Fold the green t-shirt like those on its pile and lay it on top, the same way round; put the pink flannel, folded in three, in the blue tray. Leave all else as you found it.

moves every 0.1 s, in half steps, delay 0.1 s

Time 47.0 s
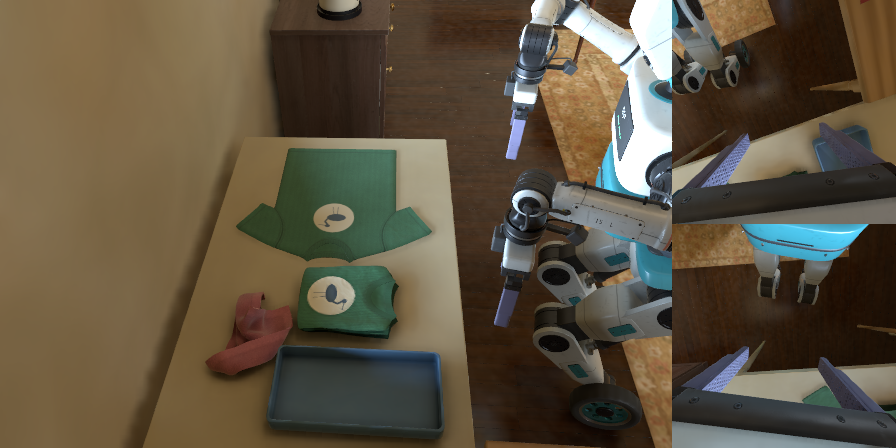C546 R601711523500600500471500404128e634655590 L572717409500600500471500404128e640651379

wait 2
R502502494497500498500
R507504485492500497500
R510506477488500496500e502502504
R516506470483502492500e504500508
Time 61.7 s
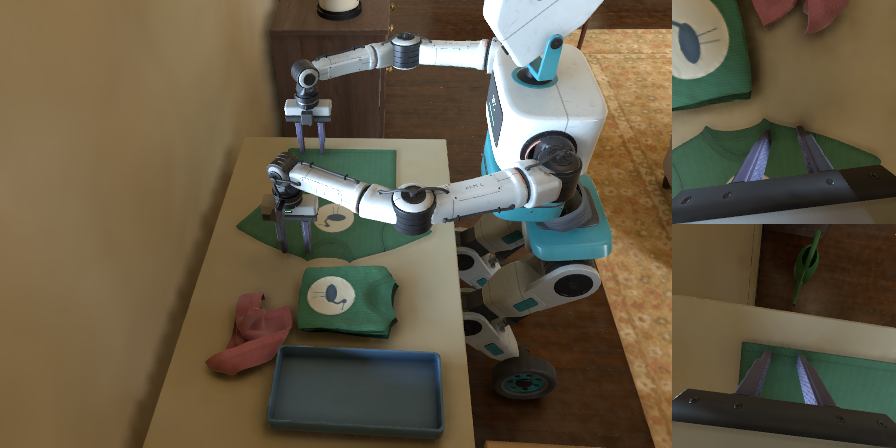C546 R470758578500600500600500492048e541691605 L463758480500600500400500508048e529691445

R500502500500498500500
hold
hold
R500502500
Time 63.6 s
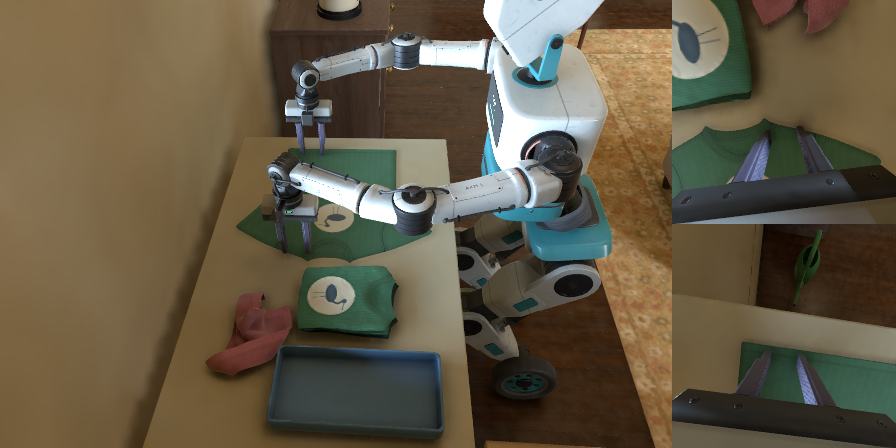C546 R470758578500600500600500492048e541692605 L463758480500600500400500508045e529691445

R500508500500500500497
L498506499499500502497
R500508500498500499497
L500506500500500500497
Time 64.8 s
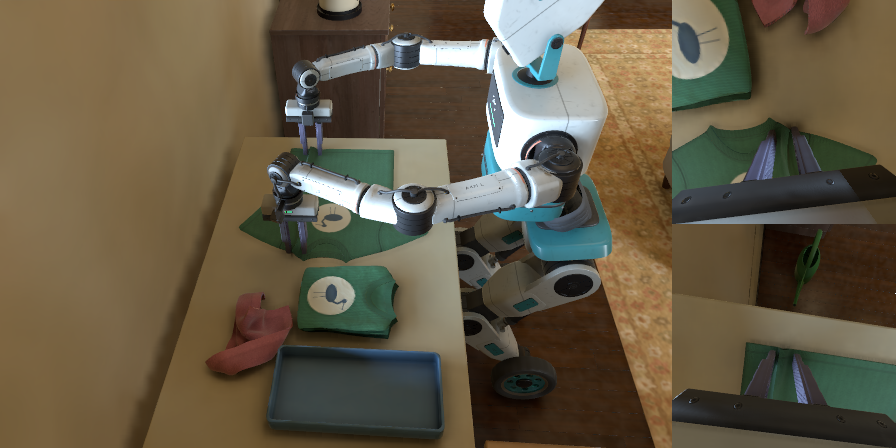C546 R471758578499600500600501492030e541692605 L463758480500600500400500508028e529691445

R500508500500500497497
L498508499500500500497
R499510502500500500497
L498508499499500502497
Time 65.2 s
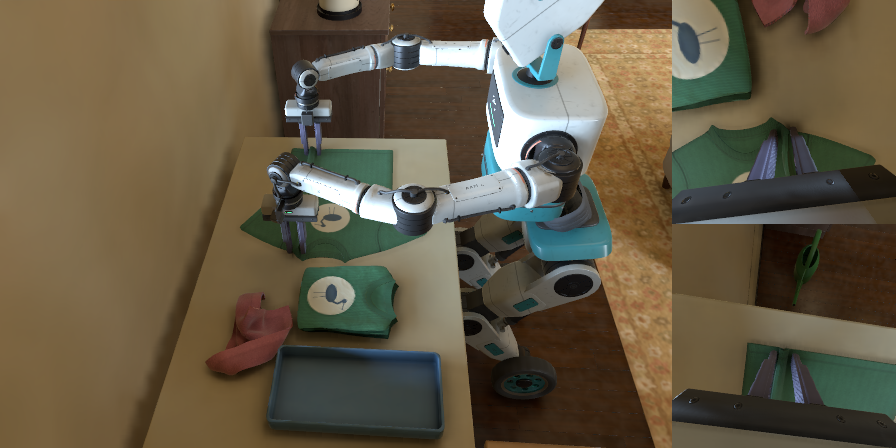C546 R471758578500600500600500492027e541692604 L463758480500600500400500508023e529691445

R500508500500500500497
L498510499500500500497
R500510500500500500497
L500510500500498500497
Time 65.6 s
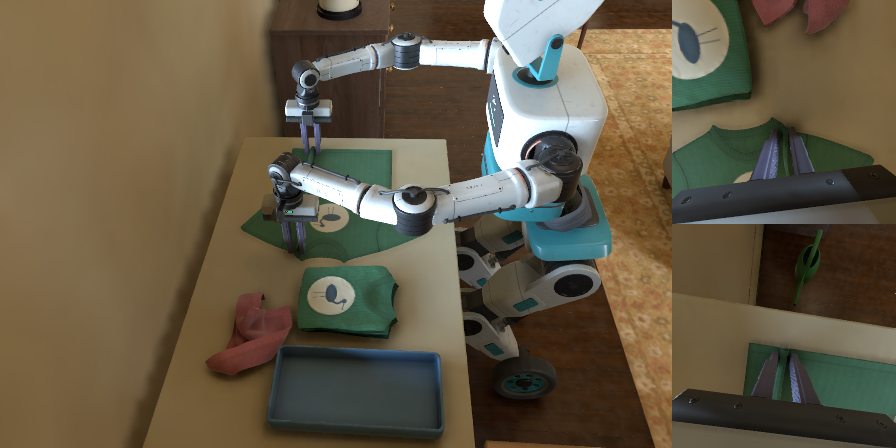C546 R471758578499600500600501492022e541692605 L463758480500600500400500508018e529691445

R500510500500500497497
L497510500498500499497
R500510500500500500497
L498510499500500500497
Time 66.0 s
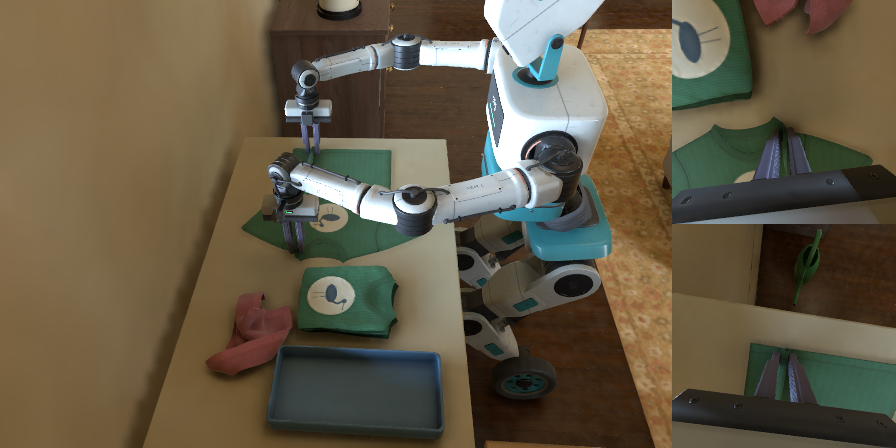C546 R470758578500600500600500492015e541692605 L463758480500600500400500508013e529691446

R500512500500500500497
L500510500500500500497
R499510502500500497497
L498510499500500500497
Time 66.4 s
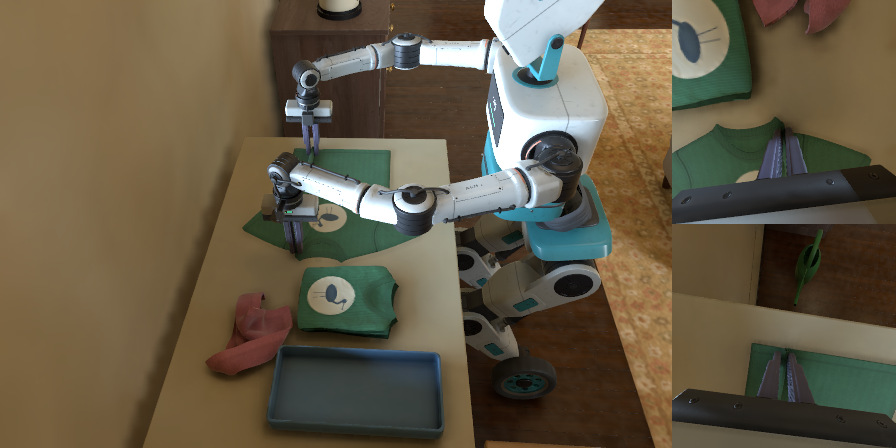C546 R471758578499600500600501492013e541692605 L463758480500600500400500508007e529691445

R500512500500500500497
hold
R502510501
L498512499
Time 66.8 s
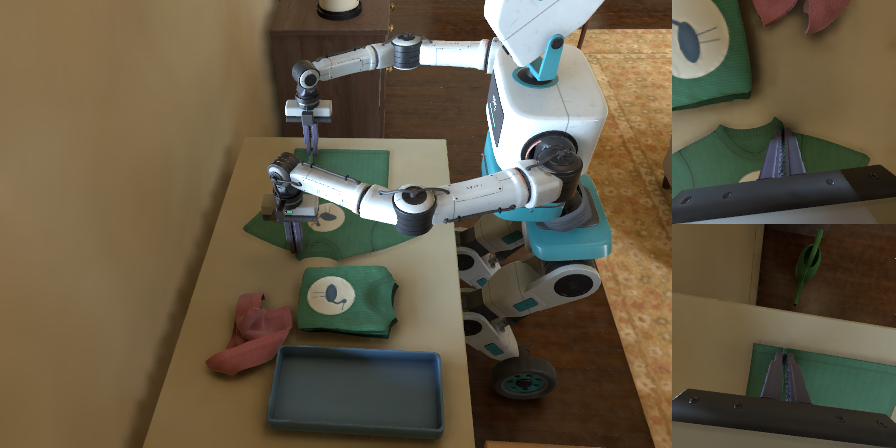C546 R470758578499600500600501492007e541692605 L463758480500600500400500508004e529691445

R502512501 L498512499498500499507
hold
hold
L500510500
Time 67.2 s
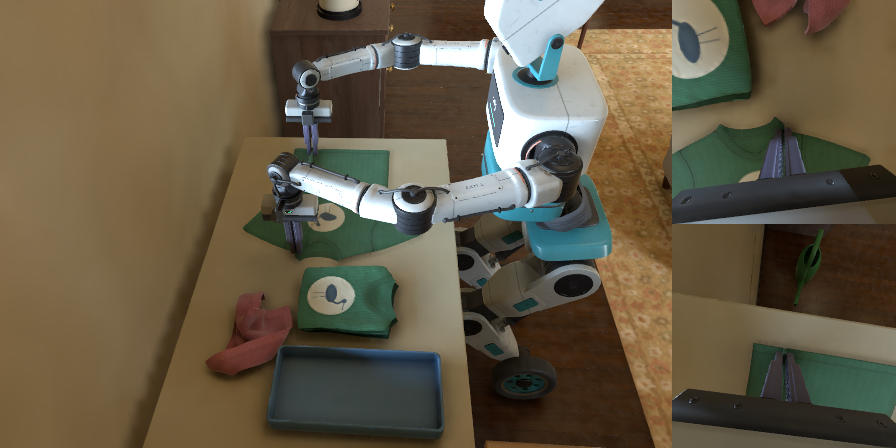C546 R470758578499600500600501493007e541692605 L463758480500600500400500508004e529691446

hold
L498510499500500500500
R502510501
hold
L500512500
R502512501
hold
L498510499
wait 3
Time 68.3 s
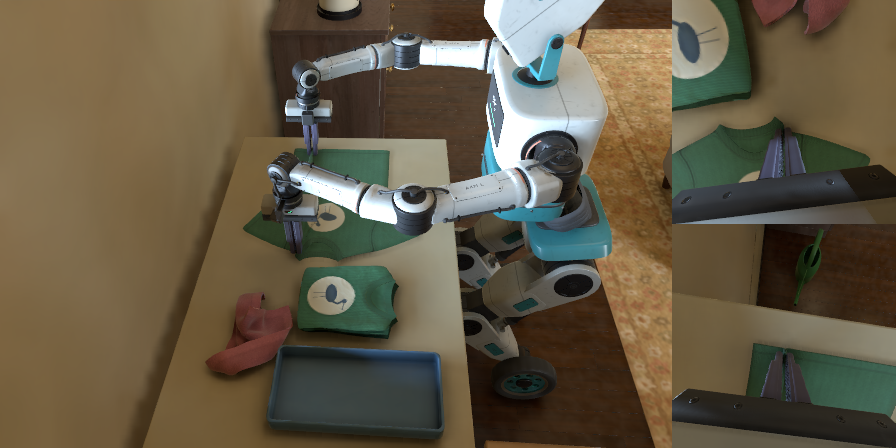C546 R470758578499600500600501492007e541692605 L463758480500600500400500508004e529691445

hold
L500512500500500500490
hold
hold
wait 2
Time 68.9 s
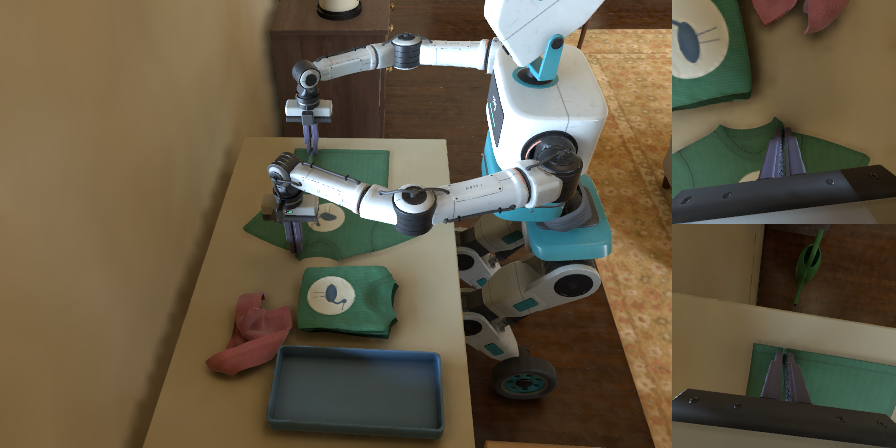C546 R470758578499600500600501493007e541692605 L463758480500600500400500508004e529691445

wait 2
R500498500 L498496499
R499480502501502496500 L497480498
R496458502501502498500 L496456499499500502500
R494438501500500503495 L494438498499500504500
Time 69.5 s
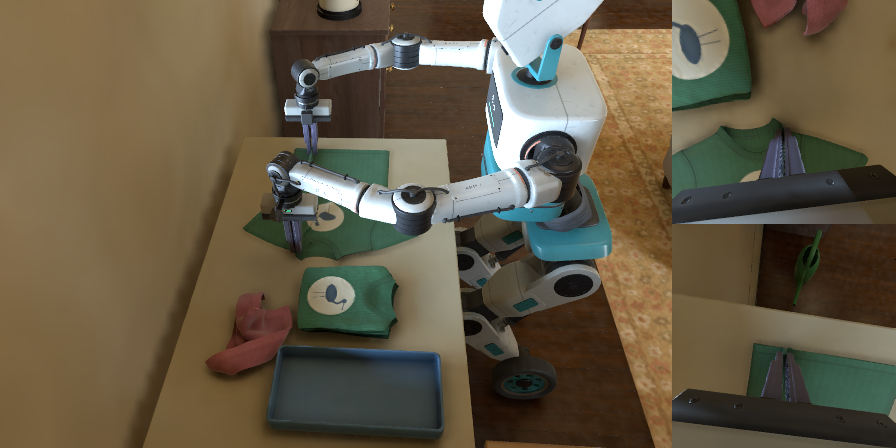C546 R470756578501600500600499492006e540691604 L462757480500600500400500508004e529690445

R493434502501500508500 L491432498500500510500
R489436501502500517500 L488434498500500516500
R486436499502500520500 L487434497501500518500
R483434499502500520500 L484434498502500520500
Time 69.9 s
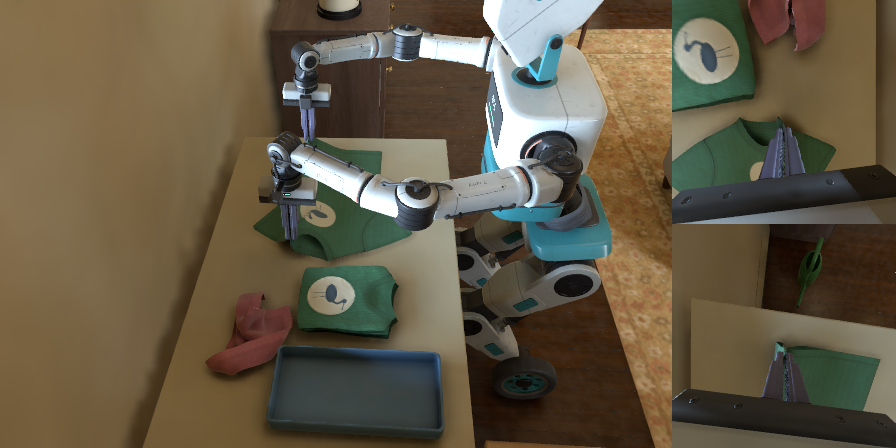C546 R469743578494600501599507492003e541685607 L461742479493600500401493508004e530684442

R481434498502500520500 L481436498502500520500e511470476
R481436498501500518500e509468517 L481436498502500520500e513470480
R480436499501500518500e510468513 L481436498502500520500e512474482
R480436499502500520500e508472512 L480436499502500520500
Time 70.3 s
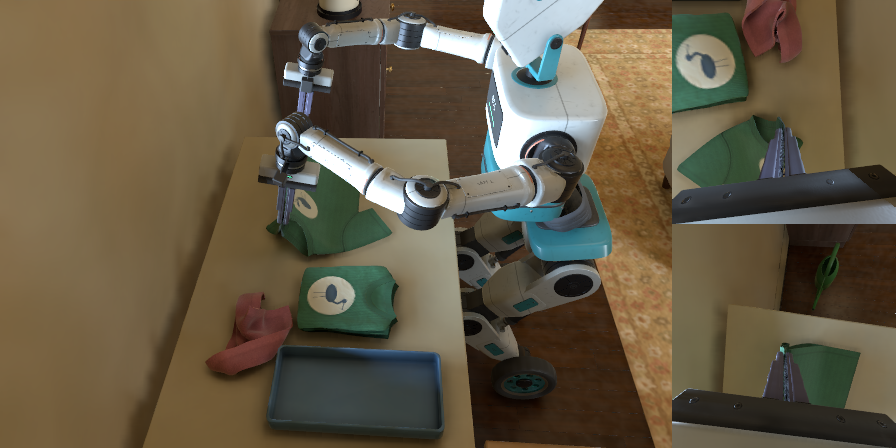C546 R464726578477597502597523492003e544677612 L456726479476597502403476508004e533677436

R478436498502500520500e509472507 L480436497501500518500
R478436498501500521500e507478508 L481436498502500520500
R480436499502500520500e508478506 L481436498501500521500
R481434498502500520500 L481434498501500521500
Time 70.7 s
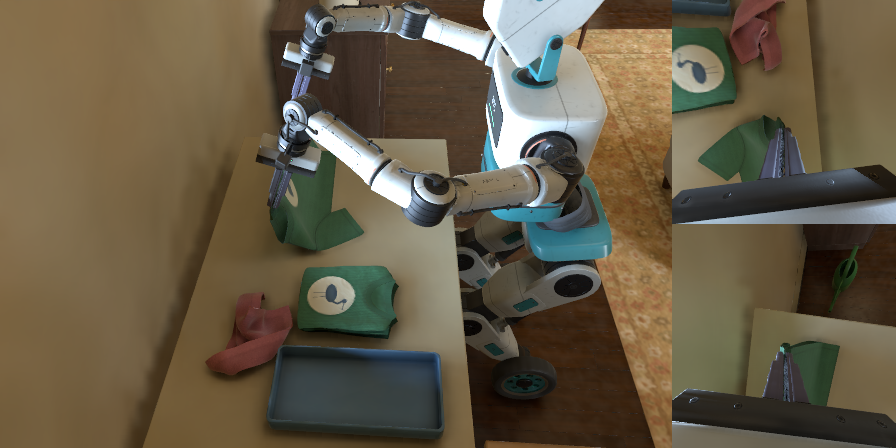C546 R460714577464593503593536492003e545673613 L453714478464593503407464507004e535673434

R481436498502500520500 L484436498501500518500
R481436498502500520500 L481436498501500518500
R483436499501500518500 L483436499502500520500
R483434499501500518500 L483434499502500520500
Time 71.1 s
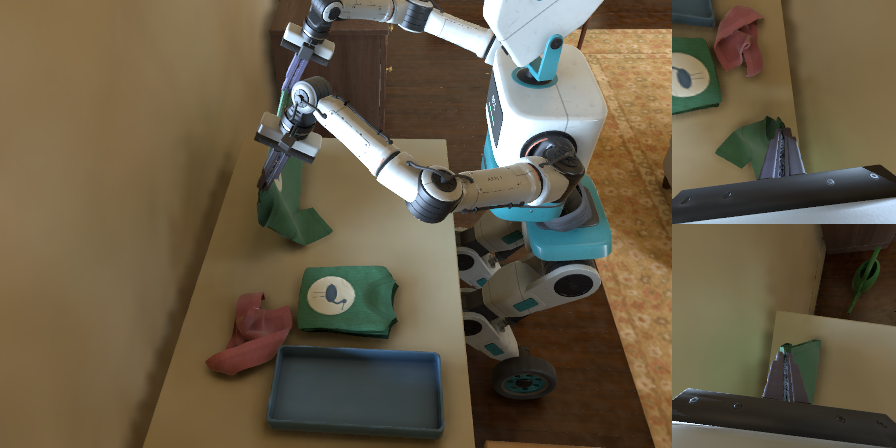C546 R456698577450586505586550493003e547667614 L448698478449586503414449507003e537668432

R481436498502500520500 L482434496501500518500
R481436498502500520500 L481434498501500518500
R483436499502500520500e508476499 L483436499502500520500
R483436499502500520500e510474497 L484438498502500520500
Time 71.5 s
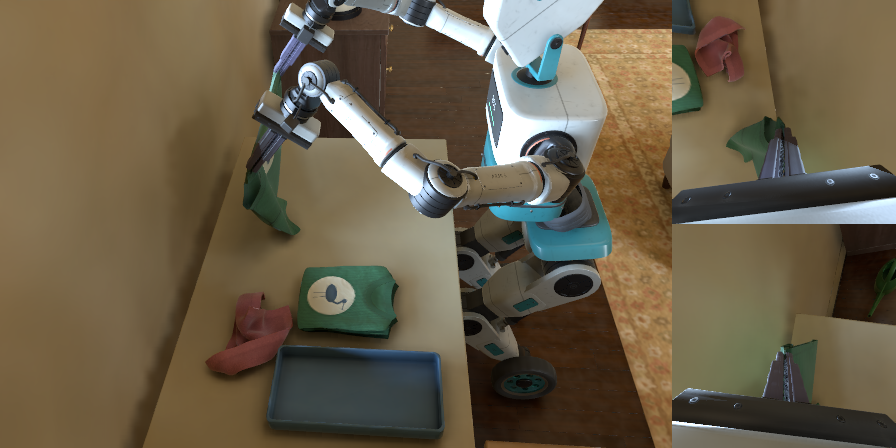C546 R452685577440579505579561494003e548663613 L445685478439579504421439507003e538665432

R486448499500500516500 L487448497500500516500
R490464500501500511500 L490464497501500511500
R494482501 L494482501e504490498
hold
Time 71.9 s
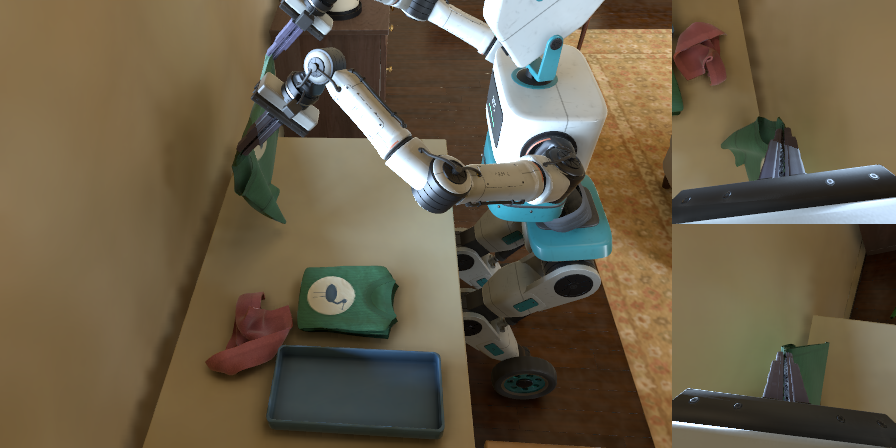C546 R449673576430572506571570494003e550659612 L442673477430571506429430506003e539662431

hold
hold
hold
hold
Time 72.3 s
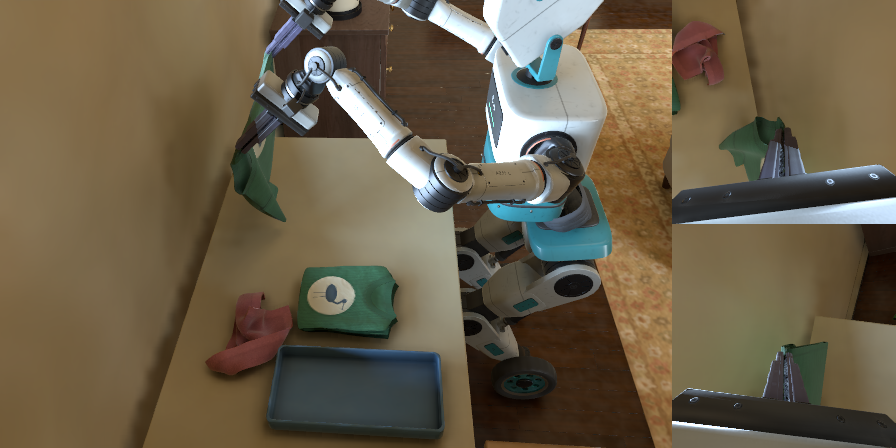C546 R449673576430571506571570494003e550659612 L442673477430571506429430506003e540662431

hold
hold
hold
hold
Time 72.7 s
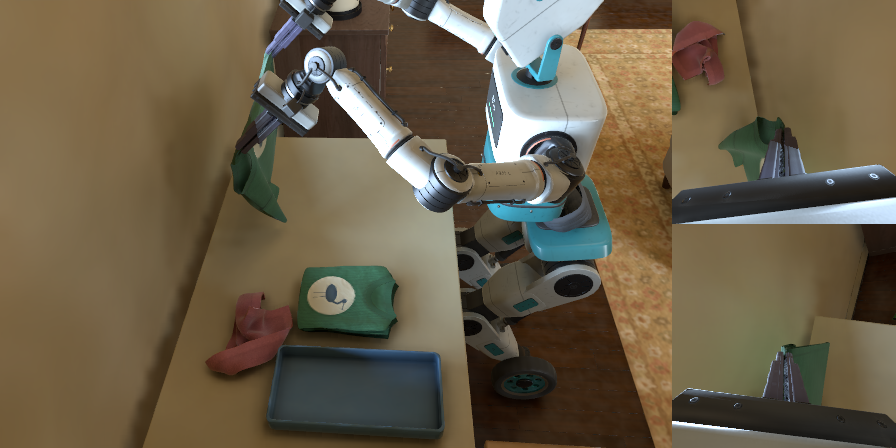C546 R449673576430572506571570494003e549659612 L442673477430571506429430506003e540662431

hold
hold
hold
hold
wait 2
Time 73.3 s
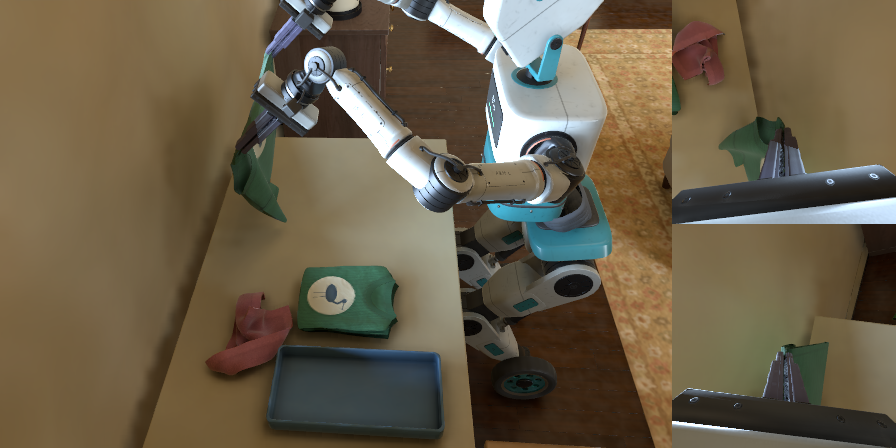C546 R449673576430572506571570494003e549659612 L442673477430571506429430506003e540662431

hold
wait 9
R489512501 L487510500
R478524503499500502500 L474524500
R470538502 L466538501
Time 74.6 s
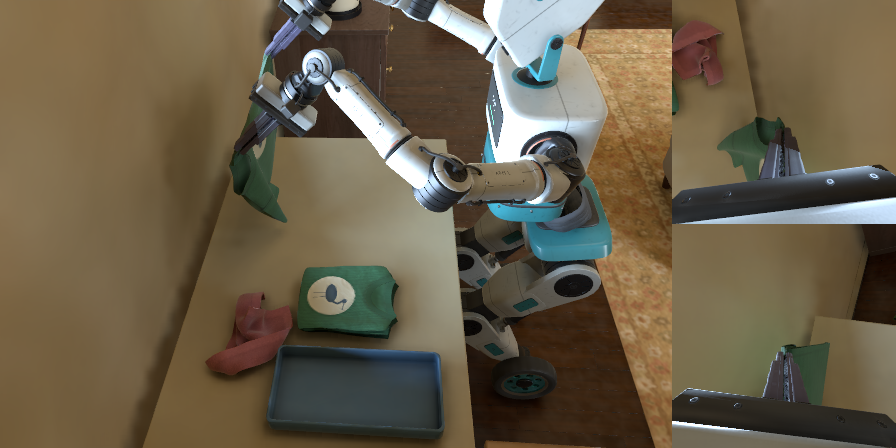C546 R447675576430571506571570494003e549659612 L440674477430571506429430506003e539662432

R472542503 L469540501
R486534502 L484534500
R503526500500500500500 L504526498498498499500
R526516500500500497500 L525518497500498497500
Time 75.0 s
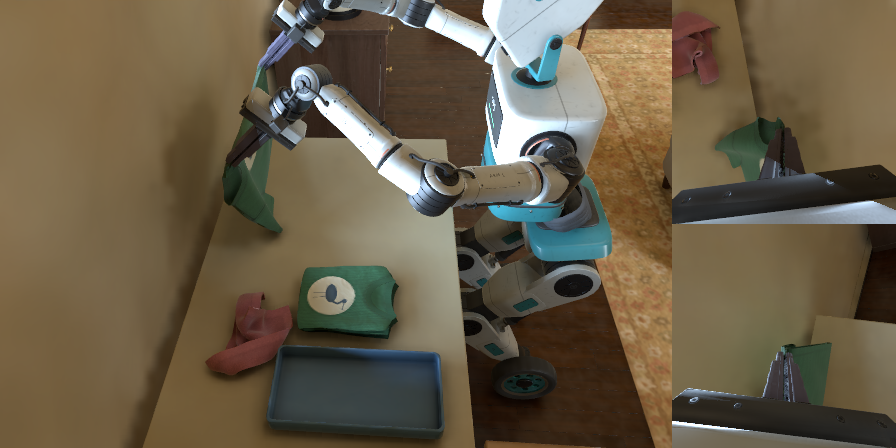C546 R443683577430571506571570494003e547664613 L436683477430571505429430506003e537666433

R542514498499500494500 L542514495499500494500
R558512495499500494500 L558512495
R566512494499500494500 L566510494499500494500e522500459
R571510495499500494500 L571510495501500493500e523500462
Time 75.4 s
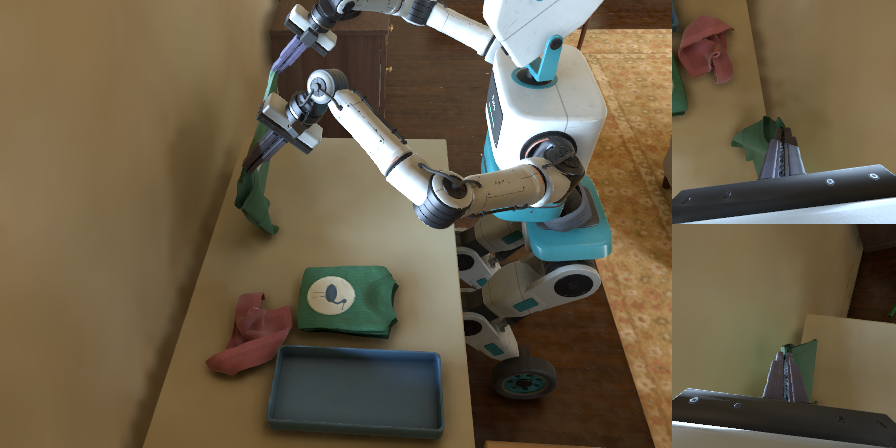C546 R453686576432573505573568494003e549665618 L445686477432573505427432506003e540668427

R571510495501500493500 L571510495501500493500e524500463
R567512497499500492500 L566514494499500492500
R561514495499500492500e518498525 L561516495499500492500
R555520495499500492500e515498520 L557520496499500492500
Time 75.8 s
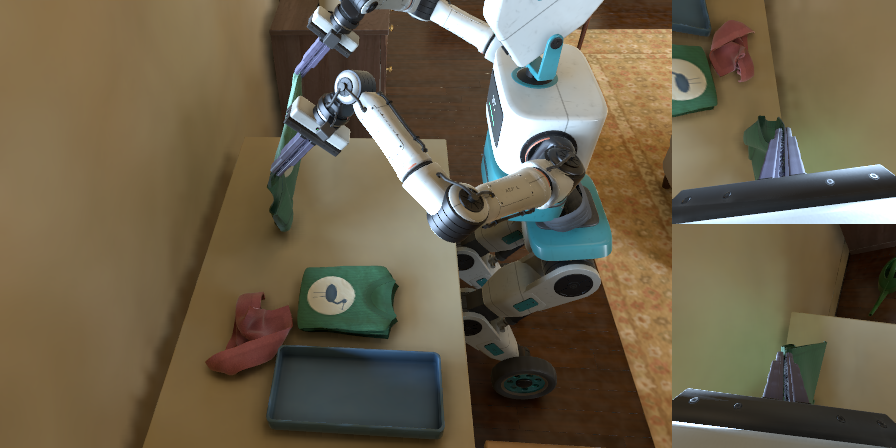C546 R470689575436577505576564494003e555666627 L462689475436577505423436506003e546668418

R552522495499500489500e512498514 L552522495500500490500
R551524497499500489500 L549524496499500489500
R551526497500500490500 L549528496499500489500
R549530496499500489500 L549530496499500489500
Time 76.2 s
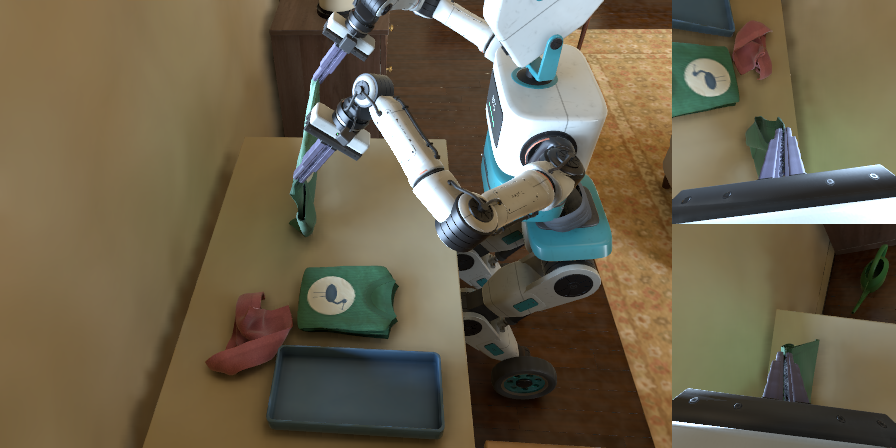C546 R481694574442581504581559493003e557666631 L473694475442581504419442506003e549670413

R549532496500500487500 L549532496499500489500
R547534496500500487500 L549534496499500489500
R547534496499500489500 L547534496499500489500
R547534496499500489500 L547534496500500487500
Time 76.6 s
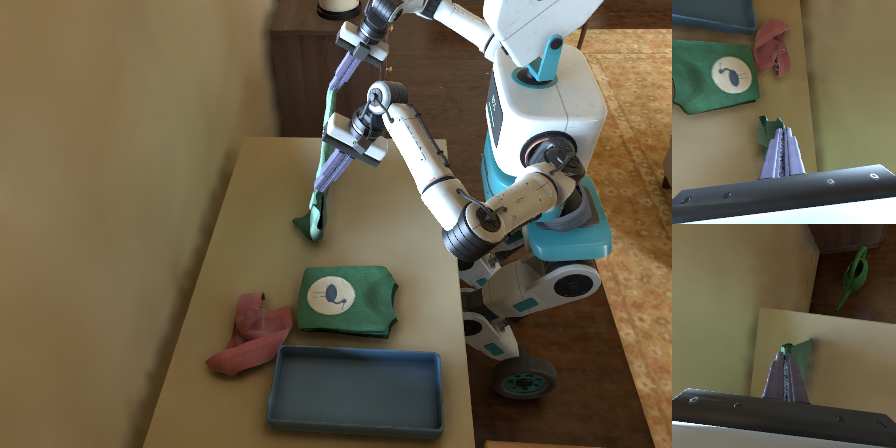C546 R492701573449586504585551493003e559669633 L484701474448585504415448507003e551672410

R547534496500500490500 L547534496499500489500e514504486
R547534496499500489500 L545534495499500489500e514504486
R545534498499500489500 L544534496499500489500e512504489
R544536496500500487500 L544536496500500487500e510512487
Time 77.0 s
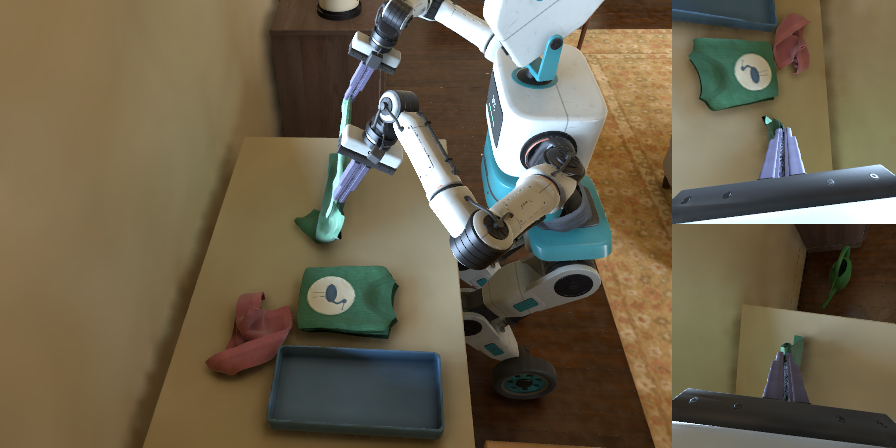C546 R502709572455589503589545493003e560671636 L494709473455589503411455507003e554674407

R544538496500500487500 L544536496499500489500e509512489
R542538495499500489500 L542538495499500489500e509508492
R541538497499500489500 L541538497499500489500
R541540497499500489500 L541540497499500489500
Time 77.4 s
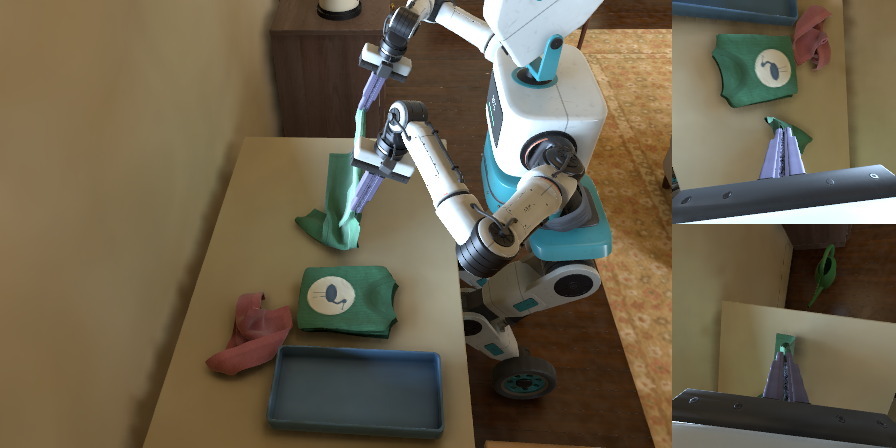C546 R511717571463593502592537493003e561674638 L503717472463593502408463507003e557676404

R541542497499500489500 L542542495499500489500
R541540497499500489500 L541542497499500489500
R540542498500500487500 L538542497500500487500
R538542497502500488500 L538542497500500487500
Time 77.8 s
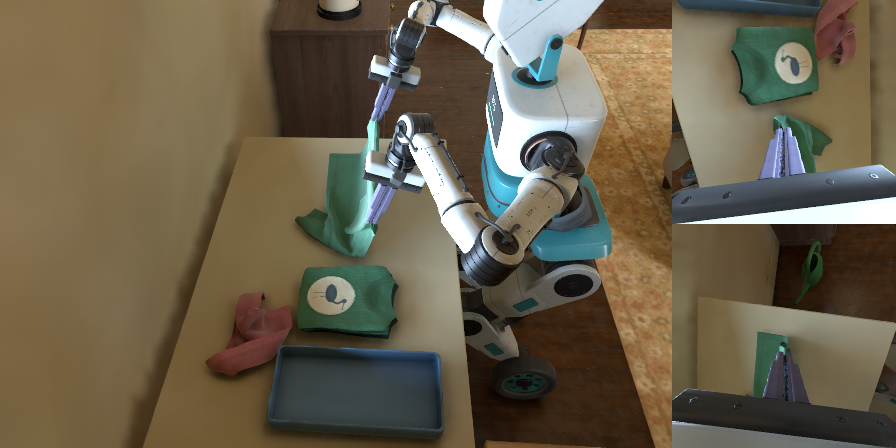C546 R519725571469595502595531492003e562677639 L511725471469595502405469508003e558678403

R537542496500500490500e503508505 L538542497500500490500
R535544497497500490500 L535544497499500492500
R534544499497500490500 L532546498499500492500
R532546498500500490500 L532546498499500489500
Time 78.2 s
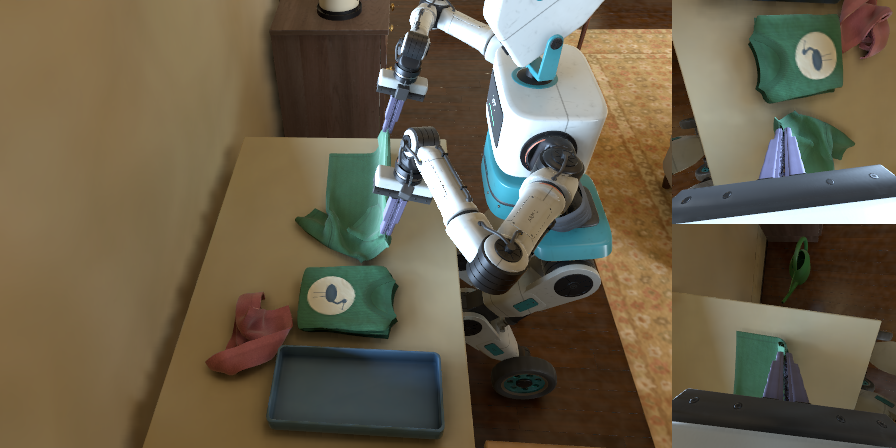C546 R528736570478597501597522492003e563681641 L520736471477597501403477508003e561683400

R531546496500500490500 L532546495500500490500
R532548498499500492500 L531548496499500492500
R532548498499500492500 L532548498499500492500
R532546498499500492500 L532546498499500492500
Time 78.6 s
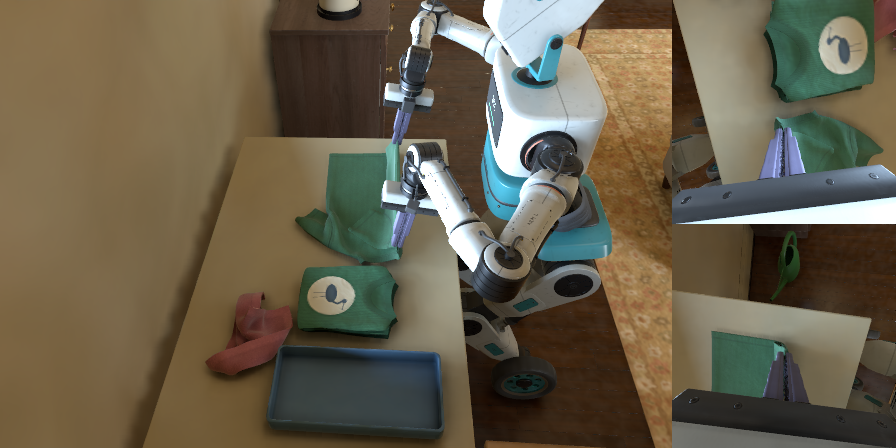C546 R535747569484599501598516492003e563686642 L527747470484599501402484508003e562686399

R532544498499500492500 L531544496499500492500
R527536498501500493500 L527536498501500493500
R518526497499500494500 L518526499499500494500
R510514497 L510512497
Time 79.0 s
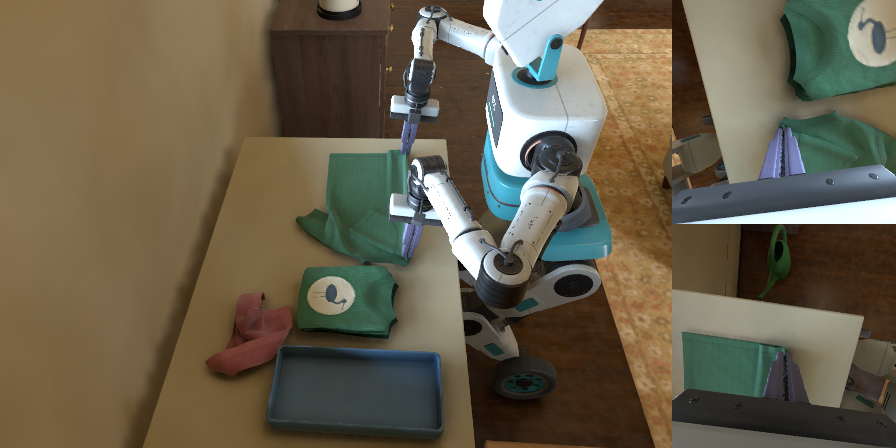C546 R541755569489599501599511492003e564690642 L533755470489599501401489508003e564689398

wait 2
L500500500
hold
R500500500501500498537 L500500500500500500537
hold
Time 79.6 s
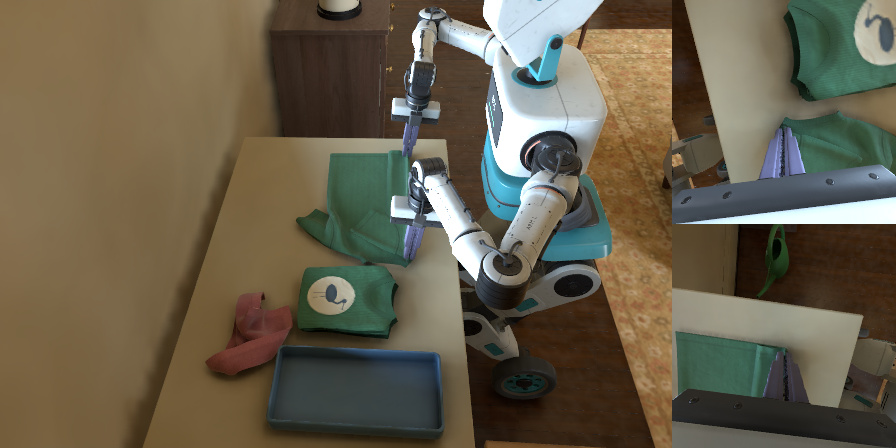C546 R541755569489599500599511492003e564691642 L533755470489599500401489508003e564689398

R500500500500500500500
hold
hold
hold
